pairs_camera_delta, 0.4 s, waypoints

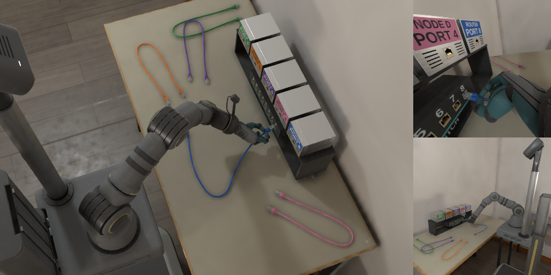R 190 -18 1691, 75 -12 65, 44 82 -36, 0, tips 14 32 91, 15 47 93, 5 38 52. Base. Camera 2351, 2 -45 -89

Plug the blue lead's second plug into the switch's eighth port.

position x=+2 y=-2 z=+0 rotation rx=+0.1 ry=+0.0 rz=+0.0 grip=+1 thumb thumb_x=+3 thumb_y=+16 thumb_z=-10 index index_x=+4 index_y=-16 index_z=-11 middle middle_x=+0 middle_y=+0 middle_z=+0 | base forward=+0 left=+0 turn_left=+0.0
